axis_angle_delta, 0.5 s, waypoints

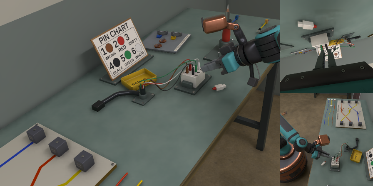R 651 -302 91, 85 -3 -52, 5 100 2, 10. Camera 318 500 589, 50 -66 -56, -83 -55 -10

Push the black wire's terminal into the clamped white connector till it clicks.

position: -4.1 0.2 6.3; rotation: -0.04 1.00 -0.02 12.2; gripper: 5.0
